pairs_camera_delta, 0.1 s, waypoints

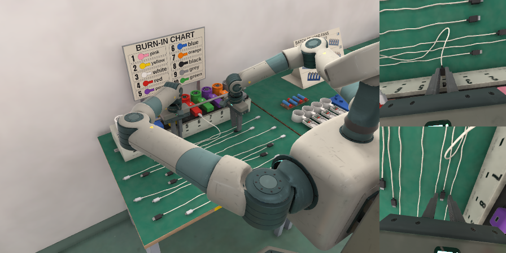R 239 -2 1305, 15 73 66, -52 -51 68, 31. L -57 52 1235, 6 78 62, -87 35 -36, 16. Base. Camera 1657, -5 -78 -62

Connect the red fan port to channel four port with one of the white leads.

R: position x=+0 y=+0 z=+0 | L: position x=-1 y=+0 z=+1 rotation rx=-0.5 ry=-0.1 rz=+0.1 grip=-16 | base forward=+1 left=+0 turn_left=+0.0
